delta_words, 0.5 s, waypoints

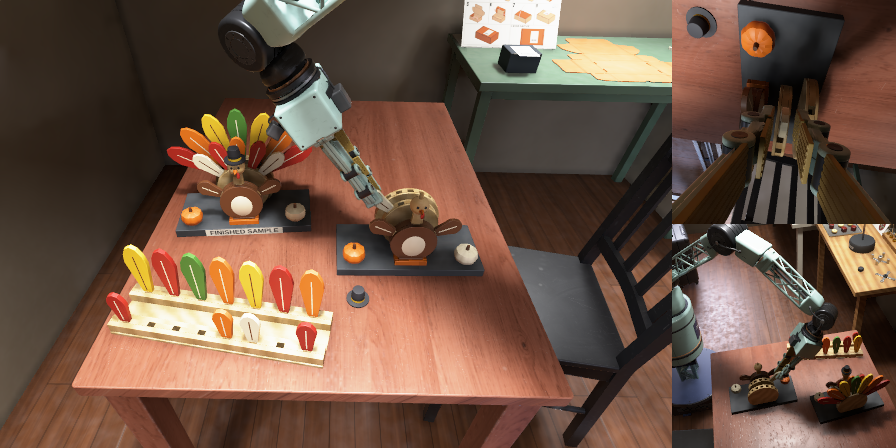R 72 457 629, 54 84 0, -1 0 100, 24. Base. Camera 616, 1 65 76, 100 -2 0

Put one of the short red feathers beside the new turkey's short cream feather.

R left 54 up 36 near 8 tipaway 1 cw 1 tipleft 3 B500500500
